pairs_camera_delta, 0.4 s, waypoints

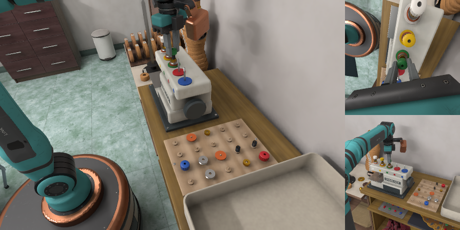R 1 -225 694, 8 73 67, 73 -51 46, 25. Camera 530, -8 -73 -67

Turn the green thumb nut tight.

position x=+1 y=+0 z=-1 rotation rx=+4.9 ry=+45.1 rz=+41.5 grip=-24
